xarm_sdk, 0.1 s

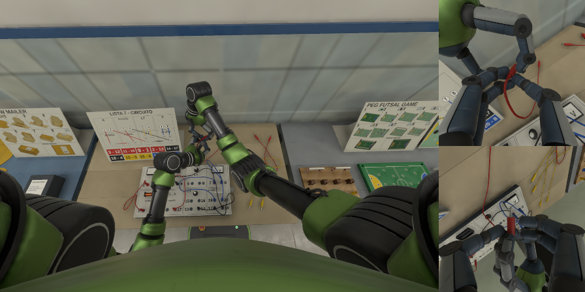R 499 67 219, -39 -31 -87, -28 -85 44, 23, tips 0 -20 129, 12 19 131, -12 20 131. L 485 79 227, 87 -21 -46, -42 -78 -45, 0, tips 0 8 143, 12 -13 147, -12 -1 143. Base. Head 0 62. Camera 96 1 905, 47 0 -88, 0 -100 0
right.set_servo_cartesian([498.6, 66.8, 219.5, 153.3, 14.3, -25.4])
right.set_gripper_position(153)
right.move_thumb(0.0, -20.1, 128.9)
right.move_index(11.5, 19.1, 130.5)
right.move_middle(-11.5, 20.1, 130.5)
left.set_servo_cartesian([484.9, 78.8, 226.8, -135.4, -50.0, -65.5])
left.set_gripper_position(0)
left.move_thumb(0.0, 8.1, 143.3)
left.move_index(11.5, -12.6, 146.6)
left.move_middle(-11.5, -0.9, 142.8)
base.move(0.0, 0.0, 0.0)
head.move(0.0, 62.0)

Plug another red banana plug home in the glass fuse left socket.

right.set_servo_cartesian([499.1, 66.9, 220.2, 153.3, 14.3, -25.4])
right.set_gripper_position(148)
right.move_thumb(0.0, -19.8, 129.3)
right.move_index(11.5, 19.5, 130.4)
right.move_middle(-11.5, 19.1, 130.7)
left.set_servo_cartesian([484.3, 79.0, 226.5, -135.4, -50.0, -65.5])
left.move_thumb(0.0, -5.4, 136.8)
left.move_index(11.5, 4.9, 138.6)
left.move_middle(-11.5, 4.5, 140.3)
